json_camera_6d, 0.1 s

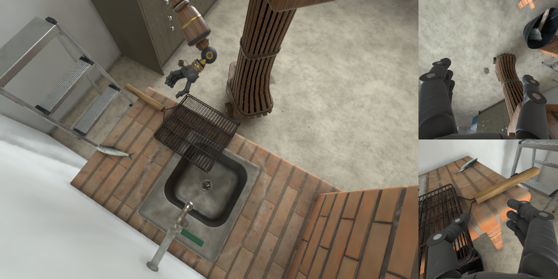R -175 -251 952, -74 63 24, -52 -76 38, 69, tips 0 -44 145, 23 42 146, 0 43 147, -23 43 147. L 857 -452 584, -1 32 95, -97 24 -9, 126, tips 0 76 145, 23 -74 147, 0 -74 147, -23 -74 147. Camera 874, 0 -32 -95
{"right": {"position": [-0.175, -0.251, 0.952], "rotation": [-0.417, -0.158, -0.895, -0.523, -0.764, 0.379], "gripper": 0.069, "thumb": [0.000, -0.044, 0.145], "index": [0.023, 0.042, 0.146], "middle": [0.000, 0.043, 0.147], "ring": [-0.023, 0.043, 0.147]}, "left": {"position": [0.857, -0.452, 0.584], "rotation": [0.253, 0.916, -0.312, -0.967, 0.237, -0.088], "gripper": 0.126, "thumb": [0.000, 0.076, 0.145], "index": [0.023, -0.074, 0.147], "middle": [0.000, -0.074, 0.147], "ring": [-0.023, -0.074, 0.147]}}

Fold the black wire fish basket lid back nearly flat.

{"right": {"position": [-0.156, -0.255, 0.954], "rotation": [-0.510, -0.250, -0.823, -0.460, -0.729, 0.507], "gripper": 0.069, "thumb": [0.000, -0.044, 0.145], "index": [0.023, 0.043, 0.146], "middle": [0.000, 0.043, 0.147], "ring": [-0.023, 0.043, 0.146]}, "left": {"position": [0.857, -0.452, 0.584], "rotation": [0.253, 0.916, -0.312, -0.967, 0.237, -0.088], "gripper": 0.126, "thumb": [0.000, 0.076, 0.145], "index": [0.023, -0.074, 0.147], "middle": [0.000, -0.074, 0.147], "ring": [-0.023, -0.074, 0.147]}}
